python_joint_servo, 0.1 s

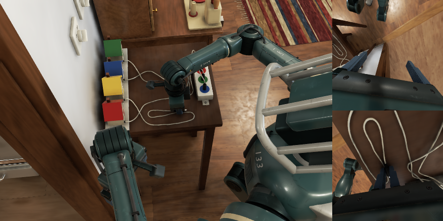R joints 80 31 -80 99 -95 100 35, 445 -115 776, -7 -5 -100, 54 -84 1, 12. L joints -18 134 40 110 134 -88 42, 369 253 1006, 0 0 -100, 0 100 0, 110. Torso joints 226. Base. Camera 117 426 1769, 31 -44 -84, -85 -52 -4
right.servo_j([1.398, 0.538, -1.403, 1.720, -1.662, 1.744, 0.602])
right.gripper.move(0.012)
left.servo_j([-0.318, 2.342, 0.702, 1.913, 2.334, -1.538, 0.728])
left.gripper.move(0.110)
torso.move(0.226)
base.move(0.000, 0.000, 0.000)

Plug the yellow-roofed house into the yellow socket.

right.servo_j([1.401, 0.544, -1.397, 1.726, -1.660, 1.742, 0.597])
right.gripper.move(0.000)
